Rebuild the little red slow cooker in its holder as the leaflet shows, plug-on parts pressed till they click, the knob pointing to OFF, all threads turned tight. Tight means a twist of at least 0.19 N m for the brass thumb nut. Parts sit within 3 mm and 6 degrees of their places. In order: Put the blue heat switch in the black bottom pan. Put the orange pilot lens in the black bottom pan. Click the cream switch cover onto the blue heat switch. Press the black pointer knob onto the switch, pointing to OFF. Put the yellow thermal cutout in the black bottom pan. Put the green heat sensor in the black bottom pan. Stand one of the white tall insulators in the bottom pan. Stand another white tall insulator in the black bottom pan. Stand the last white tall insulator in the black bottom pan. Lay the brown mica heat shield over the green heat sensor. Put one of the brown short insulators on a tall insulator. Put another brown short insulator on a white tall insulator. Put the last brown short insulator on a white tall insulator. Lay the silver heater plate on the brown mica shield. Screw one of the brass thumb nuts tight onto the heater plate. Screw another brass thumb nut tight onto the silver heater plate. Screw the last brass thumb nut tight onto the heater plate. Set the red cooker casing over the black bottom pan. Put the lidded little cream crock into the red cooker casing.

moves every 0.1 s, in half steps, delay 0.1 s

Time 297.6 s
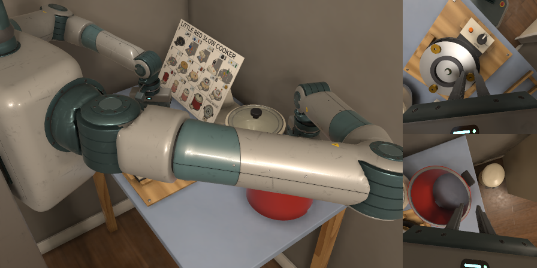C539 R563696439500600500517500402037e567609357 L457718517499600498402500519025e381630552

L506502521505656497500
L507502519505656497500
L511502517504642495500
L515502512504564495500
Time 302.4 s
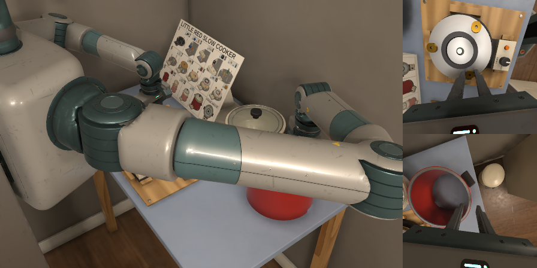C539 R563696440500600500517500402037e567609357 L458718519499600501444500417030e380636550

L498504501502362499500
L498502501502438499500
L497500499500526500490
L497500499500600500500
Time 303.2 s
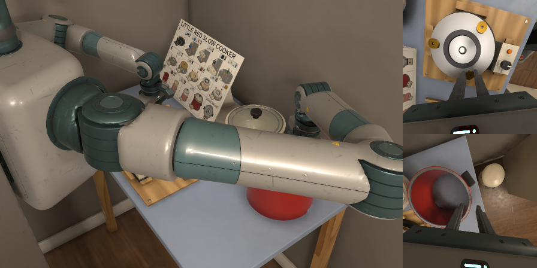C539 R563696440500600500517500402037e567609357 L458719520499600501437500422024e380637550

hold
hold
hold
hold
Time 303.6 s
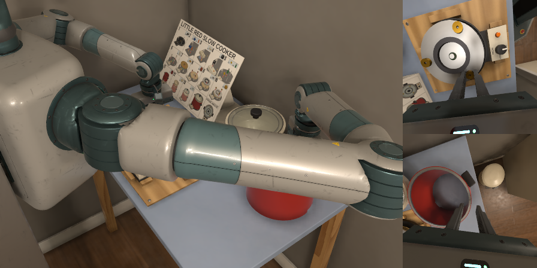C539 R563696440500600500517500402037e567609357 L457719520499600501413500450024e381633551

hold
L497498499500456500510
L497498499500408500506
L497498499500370500500
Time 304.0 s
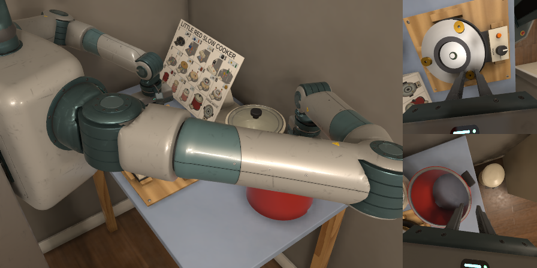C539 R563696440500600500517500402037e567609357 L458719520499600501415500447032e381634551

L497500499502354499500
L497500499502350499500e489540488
L498500501502362499500
L498498501502438499500
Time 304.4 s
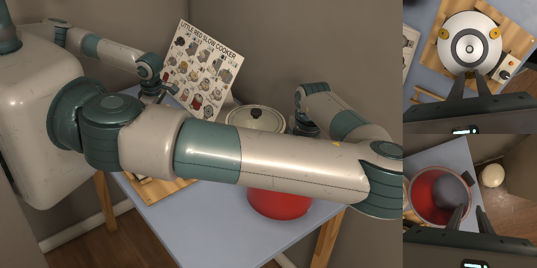C539 R563696440500600500517500402037e567609357 L458719519499600501471500404030e379640549

L497500499500526500487
L497498499500600500500
L497498499498636501500e511462512
L497498499498648501500
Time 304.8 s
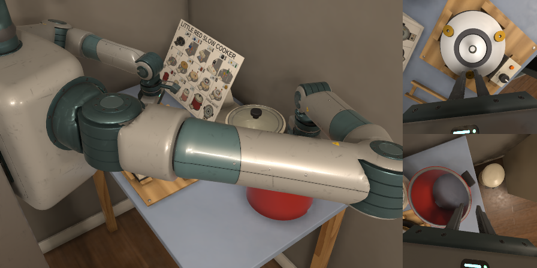C539 R563696440500600500517500402037e567609357 L458719520499600501472501404025e379641549

L497498499498636501500
L497498499500562500500
L497498499500474500510e500502500
L498498501502402499505
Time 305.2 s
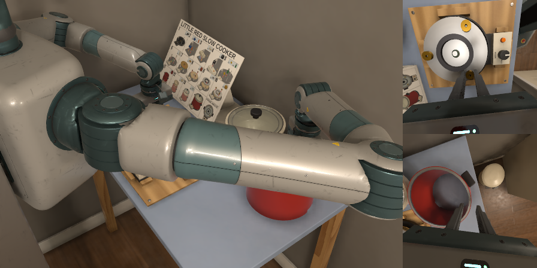C539 R563696440500600500517500402037e567609357 L458719520499600501423500436025e381635550

L497498499501366497500
L497500499501352497500
L497498499501362497500
L497498499500438500500
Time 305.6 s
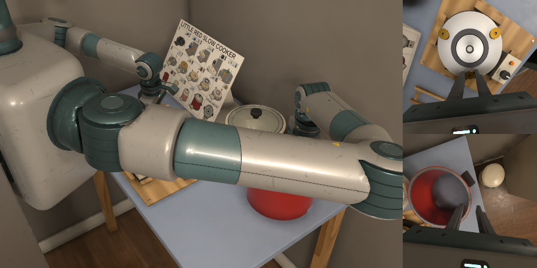C539 R563696440500600500517500402037e567609357 L458719520500600501471501404030e379639549

L497498499500526500487e506488504
L498498501500598500500
L499498498498634501500
L497498499498648501500
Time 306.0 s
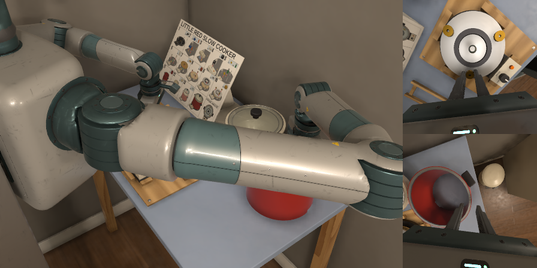C539 R563696440500600500517500402037e567609357 L457719520500600501473501404025e379640549

L497498499498638501500
L498498501500562500500
L498498501500474500510e504502498
L498498501502402499505
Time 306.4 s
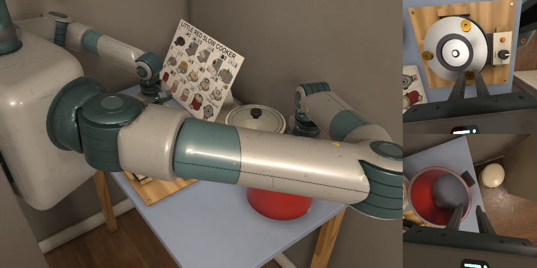C539 R563696440500600500517500402037e567609357 L457719520499600501423500436025e380635550

L498498501502366499500
L496500497502352499500
L497498499501362497500
L497500499500438500500
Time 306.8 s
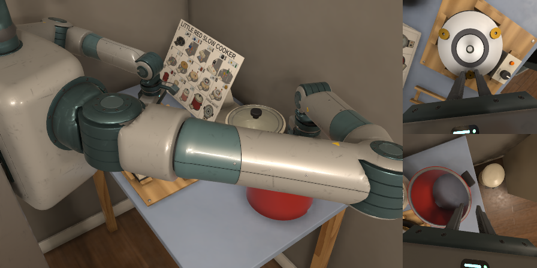C539 R563696440500600500517500402037e567609357 L458719520499600501481501402030e379639549

L497500499500526500487e505488504
L498498501500598500500
L497498499500634500500
L497498499498648501500
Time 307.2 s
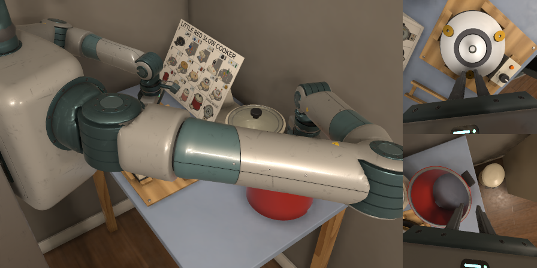C539 R563696440500600500517500402037e567609357 L457719520499600501481501402025e379640549

L498498501498638501500
L498498501500562500500
L498498501500474500510
L498498501502402499505e496522493
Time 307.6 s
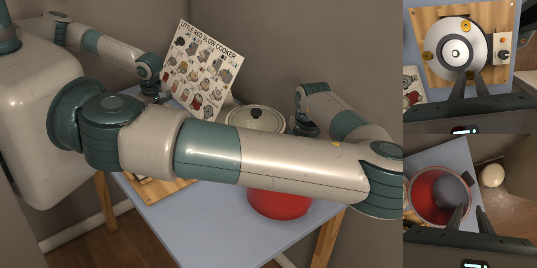C539 R563696440500600500517500402037e567609357 L457719519500600501423500436026e380635551

L497498499502366499500
L497500499502352499500
L497498499502362499500
L497500499500438500500
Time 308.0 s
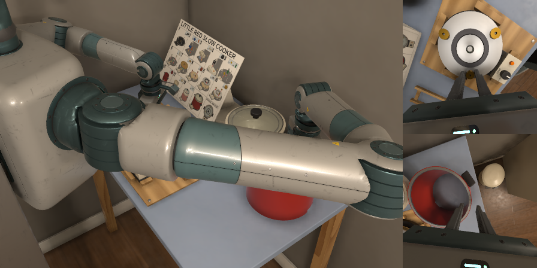C539 R563696440500600500517500402037e567609357 L458719520499600501481501402030e379639549

L497498499500526500486
L497498499500598500500e510468511
L497498499498634501500
L497498499498648501500
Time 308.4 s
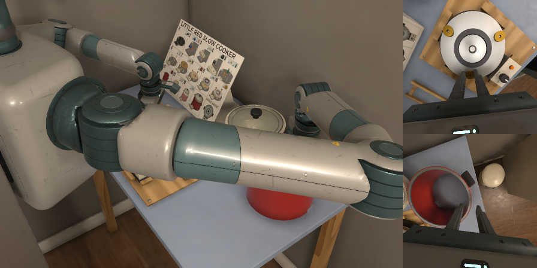C539 R563696440500600500517500402037e567609357 L458719520499600501481501402025e379640549

L498498501498638501500
L498498501500562500500
L498498501500474500510
L498498501500400500505e496524493
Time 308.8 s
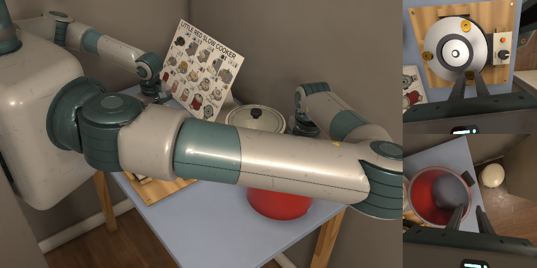C539 R563696440500600500517500402037e567609357 L457719519499600501423500436025e381635550

L497498499500366500500
L496500500502352499500
L497498499502364499500
L497500499502438499500
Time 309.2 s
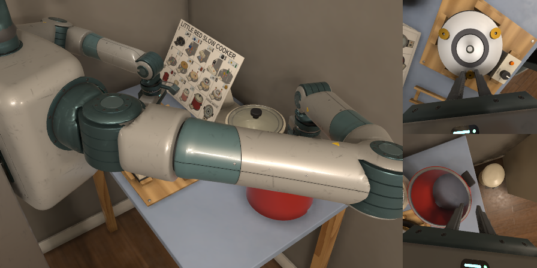C539 R563696440500600500517500402037e567609357 L458719520499600501481500402030e380639549

L497498499500526500487e504490503
L497498499500598500500
L497498499500634500500
L497498499498648501500
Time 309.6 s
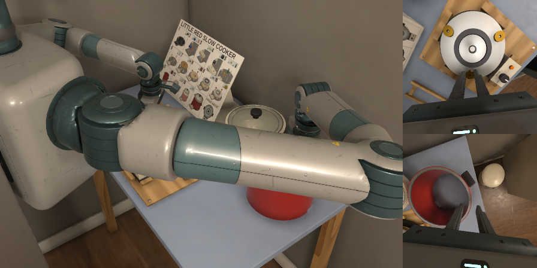C539 R563696440500600500517500402037e567609357 L458719520499600501473501404025e379640549

L498498501498638501500
L498498501500562500490e510478506
L498498501500474500510
L498498501502402499505
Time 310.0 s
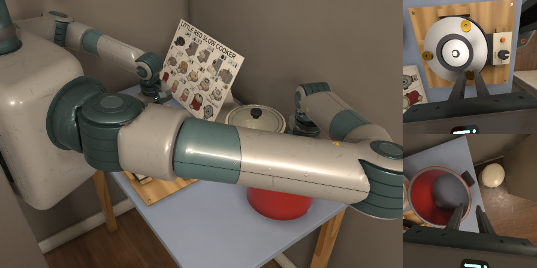C539 R563696440500600500517500402037e567609357 L457719519499600501423500436025e381635550

L497498499502366499500
L497500499502352499500
L497500499501362497500
L497500499500438500500
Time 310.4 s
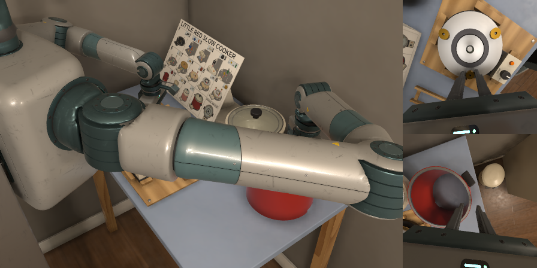C539 R563696440500600500517500402037e567609357 L458719520499600501481501402030e380639549

L496498500500526500487e504490503
L498498501500598500500
L497498499498634501500
L497498499498648501500
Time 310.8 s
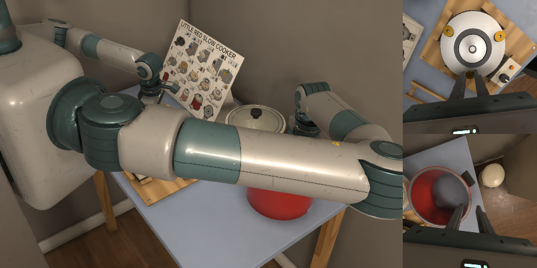C539 R563696440500600500517500402037e567609357 L458719520499600501473501404024e379640549

L498498501498646501491e515456512
L498498501500608500500
L498498501500566500500
L497498499500484500500
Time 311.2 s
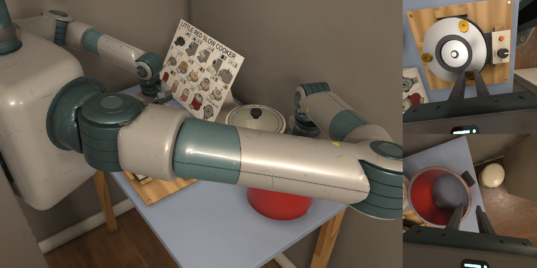C539 R563696440500600500517500402037e567609357 L457719519499600500418500443025e381634551

hold
hold
hold
hold
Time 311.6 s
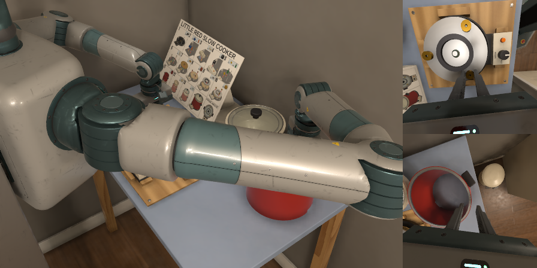C539 R563696440500600500517500402037e567609357 L457719519499600500424500435024e381634551

hold
L497498499500502500500
L497498499500506500500
L497498499500510500500
L497498499500516500500
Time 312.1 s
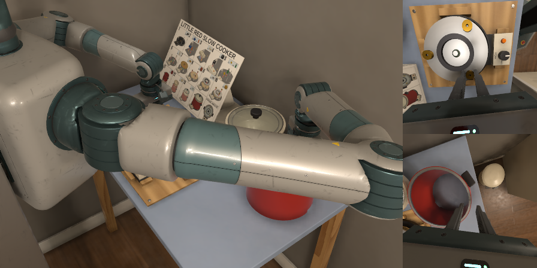C539 R563696440500600500517500402037e567609357 L457719519499600500424500435024e381635551

L497498499500518500500
hold
hold
hold
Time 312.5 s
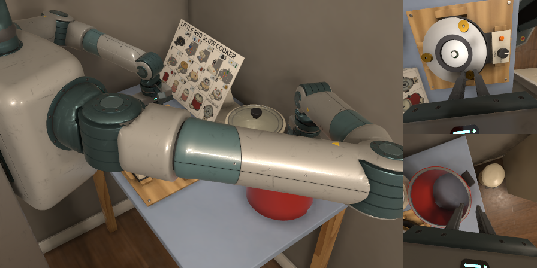C539 R563696440500600500517500402037e567609357 L457719519499600501420500440025e381634551

hold
R498522501 L497498499500504500510
R498546501 L498494501500504500508
R498572501 L498470501
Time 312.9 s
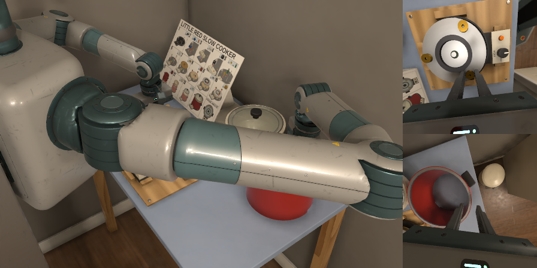C539 R563698440500600500517500402037e567609357 L457719519499600501419500441033e381634551

R498584501 L497444508
R498582501 L496426527499500498500
R497572499 L491422552499498498500
R497548499 L487440585500496500500
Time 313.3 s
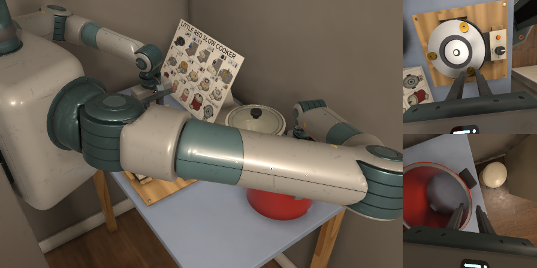C539 R563709440499600500517500402037e567613360 L457713521499600501419500442033e380630552

R497526499501500497462 L485460611500494500500
L485480629500494500500
R497502499 L485488638499494498500
R497500499500500500500 L484492641499494498500
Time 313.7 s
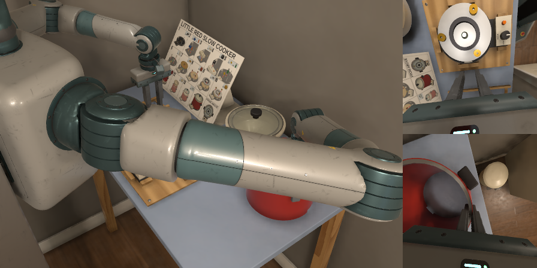C539 R563715440500600500517500402006e567616361 L456706538499600500420500439033e374624554

L483494641502494499500
L483494641502494499500e493484504
L484494636502494499500
L485496620502494499500
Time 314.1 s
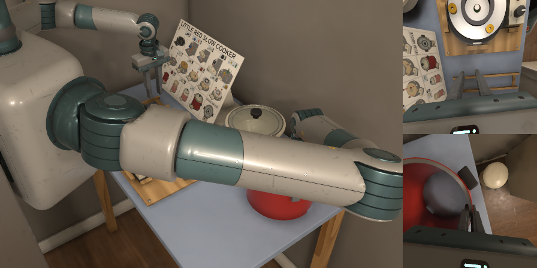C539 R563715440500600500518500402006e567616361 L454705560500600500422499437033e370622555

L488496599
L490496564502496499500
hold
hold
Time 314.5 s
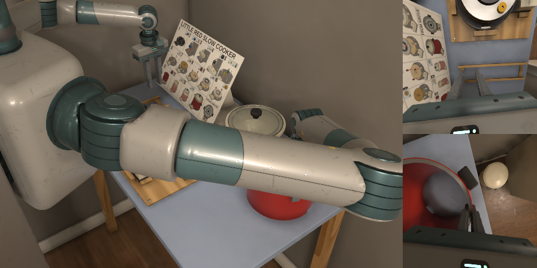C539 R563715440500600500518500402006e567616361 L452704575500600499424500435033e371621555

L497498504
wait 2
R494472501
R487444505500502500500
R473404514500504500500e504468503
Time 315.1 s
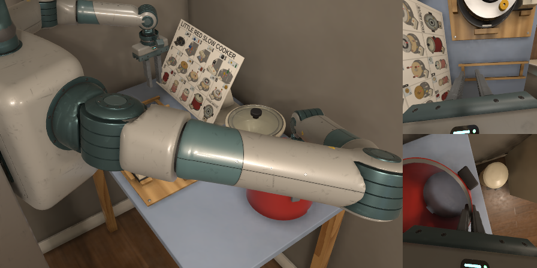C539 R563715440500600500518500402006e567616361 L452704576500600500424500435033e370621555

R457380522e505456504
R439368529503506501500
R423374537503508501500
R403394547503510501500
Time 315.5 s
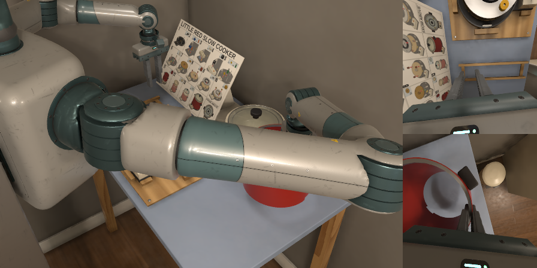C539 R558700442501600499515498401006e568610361 L452704576500600500424500435033e370621555

R387418556503510501500
R374444562503512501500
R367466566503512501500e505496612
R363480566504514503500e498502624
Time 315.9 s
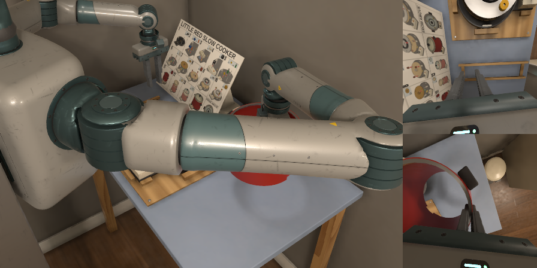C539 R543686451501600498509498400006e569607372 L452704576500600500424500435033e370621555

R361486567504512503500e493502632
R359488568505512502500e485508638
R359488567505512502500e475510645
R359490568504514500500e468510649
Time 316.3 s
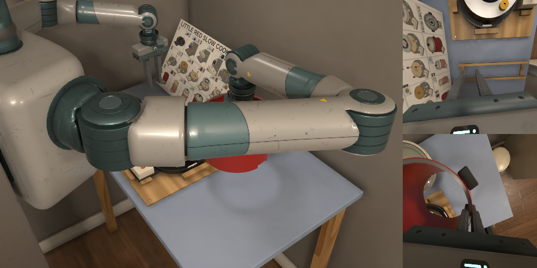C539 R522684461501600498502498400006e569607392 L452704576500600500424500435033e370621555

R361490567503514501500e461506648
R361490567504514503500e450508647
R361490567505512502500e440508645
R361490567505512502500e432510640
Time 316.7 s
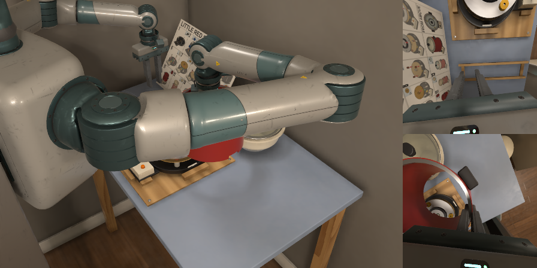C539 R501683472501600498494498400006e563608417 L452704576500600500424500435033e370621555

R365494565504512500500e423512638
R377508558504512500500e426520619
R397526548504510500500e432532595
R427544533e450542561
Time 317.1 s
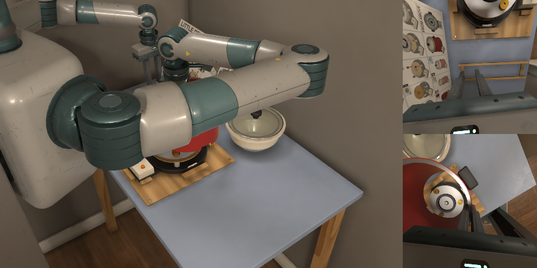C539 R480683482501600498487499401006e551610439 L452705576500600500424500435033e370621555

R454554519e468544534
R478542509503502501500e485532514
R490524503e496516505
hold
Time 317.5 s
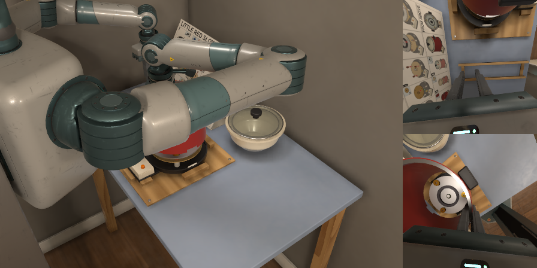C539 R470690487500600499484499401006e544616448 L452705576500600500424500435033e370621555

R499500498504500500500
hold
R501496497506500499500
hold
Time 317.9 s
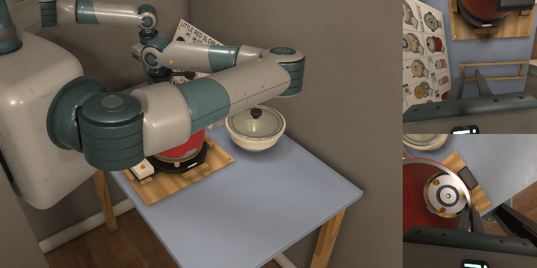C539 R470692487500600499484499401006e544616448 L452705576500600500424500435033e370621555

hold
hold
R502512499504500500500
R502530499
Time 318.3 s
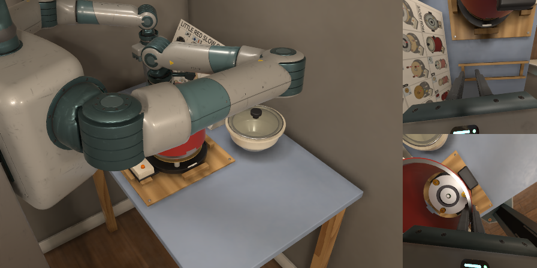C539 R470692487500600500483500401006e544616448 L452704576500600500424500435033e370621555

R502550499
R501558497
R499558498
R499554498
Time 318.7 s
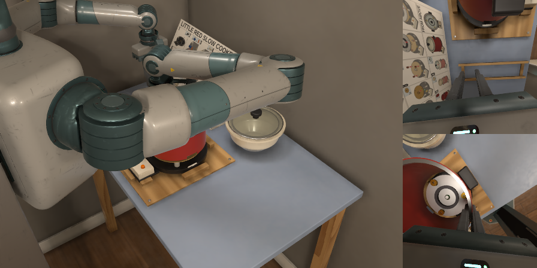C539 R470698487500600500483500401006e544621447 L452705576500600500424500435033e370621555

R499540498
R499526498
R497512499
R496504500
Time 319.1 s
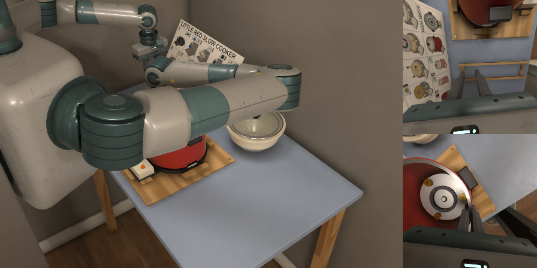C539 R470706487500600500483500401006e543626446 L452705576500600500424500435033e370621555

R496500497
R499498494504498500500
R504498494
R506498495
